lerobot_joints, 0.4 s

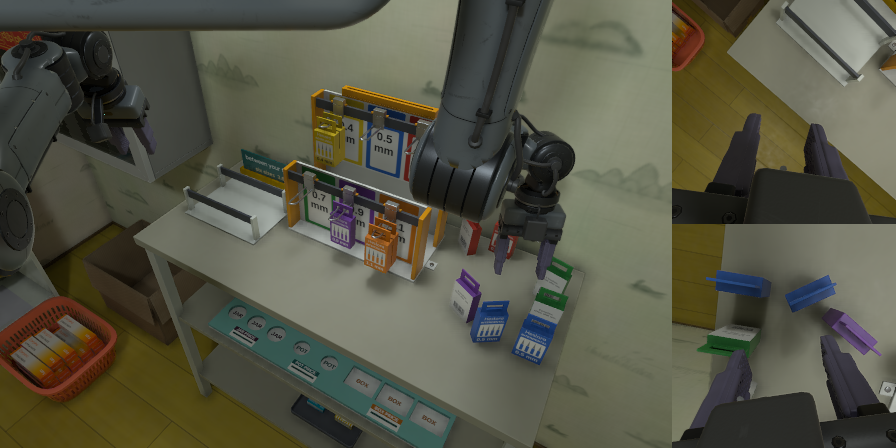R joints -2 -5 28 77 65 -81 98, 229 -422 151, -25 3 -97, 18 98 -2, 62. L joints -22 -4 11 121 -23 -78 12, 366 271 322, 34 0 -94, 0 -100 0, 40. Torso joints 738. Base. Camera -356 -109 753, 76 2 -65, 2 -100 -1
{"right_j1.pos": -2.2, "right_j2.pos": -4.9, "right_j3.pos": 28.5, "right_j4.pos": 76.9, "right_j5.pos": 65.3, "right_j6.pos": -80.6, "right_j7.pos": 97.9, "right_grip.pos": 66, "left_j1.pos": -22.2, "left_j2.pos": -4.0, "left_j3.pos": 11.2, "left_j4.pos": 121.3, "left_j5.pos": -23.3, "left_j6.pos": -78.1, "left_j7.pos": 11.8, "left_grip.pos": 43, "t1.pos": 737.7, "forward.pos": 0.0, "left.pos": 0.0, "turn_left.pos": 0.0}

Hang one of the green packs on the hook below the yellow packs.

{"right_j1.pos": 7.3, "right_j2.pos": 1.1, "right_j3.pos": 45.7, "right_j4.pos": 62.9, "right_j5.pos": 57.9, "right_j6.pos": -79.3, "right_j7.pos": 107.4, "right_grip.pos": 66, "left_j1.pos": -22.2, "left_j2.pos": -4.0, "left_j3.pos": 11.2, "left_j4.pos": 121.2, "left_j5.pos": -23.3, "left_j6.pos": -78.2, "left_j7.pos": 11.8, "left_grip.pos": 43, "t1.pos": 737.8, "forward.pos": 0.1, "left.pos": 0.1, "turn_left.pos": 0.0}
